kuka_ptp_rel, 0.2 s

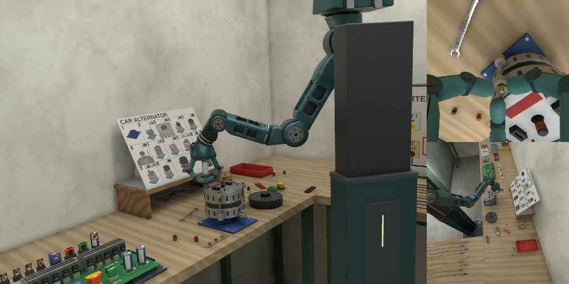R joints -80 24 87 -16 -74 -157, 193 478 135, 0 -1 -100, -55 -83 0, 17, tips 0 -14 136, 17 10 136, -15 9 136. Torso joints 821. Base. Camera -1273 675 552, 97 -16 -18, -17 -98 -6

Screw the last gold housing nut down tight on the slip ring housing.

PTP_REL {A1 0.89, A2 -0.48, A3 -0.27, A4 3.83, A5 1.81, A6 -4.98}
GRIP(19.0)
SET_thumb({thumb_x 0.0, thumb_y -1.1, thumb_z 1.2})
SET_index({index_x -2.2, index_y -1.4, index_z 0.0})
